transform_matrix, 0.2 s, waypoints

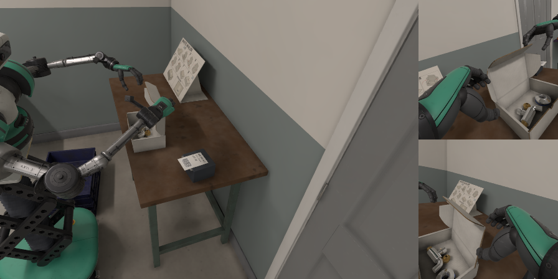R 634 -21 1125, 2 64 -76, 74 50 44, 61, tips 15 9 124, 21 84 125, 4 85 126, -13 85 121, -28 88 110. L 547 296 1088, 27 -57 -77, -83 27 -49, 61, tips 15 -8 124, 21 -85 125, 4 -85 126, -13 -86 121, -28 -87 110. Base. Camera 483 -1009 1771, 29 72 -63, 95 -31 8
right matrix: -0.668 0.744 0.024 0.634 0.579 0.499 0.645 -0.021 0.467 0.445 -0.764 1.125; gripper: 0.061; thumb: 0.015 0.009 0.124; index: 0.021 0.084 0.125; middle: 0.004 0.085 0.126; ring: -0.013 0.085 0.121; little: -0.028 0.088 0.110
left matrix: -0.488 -0.830 0.270 0.547 -0.775 0.269 -0.573 0.296 0.402 -0.489 -0.774 1.088; gripper: 0.061; thumb: 0.015 -0.008 0.124; index: 0.021 -0.085 0.125; middle: 0.004 -0.085 0.126; ring: -0.013 -0.086 0.121; little: -0.028 -0.087 0.110
base: 0.000 0.000 0.000

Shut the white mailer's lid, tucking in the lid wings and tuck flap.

right matrix: -0.678 0.735 0.013 0.646 0.556 0.501 0.664 -0.021 0.481 0.457 -0.748 1.110; thumb: 0.015 0.009 0.125; index: 0.021 0.085 0.125; little: -0.028 0.090 0.109
left matrix: -0.517 -0.827 0.220 0.559 -0.738 0.300 -0.604 0.304 0.434 -0.475 -0.766 1.097; gripper: 0.062; middle: 0.004 -0.086 0.126; little: -0.028 -0.087 0.109
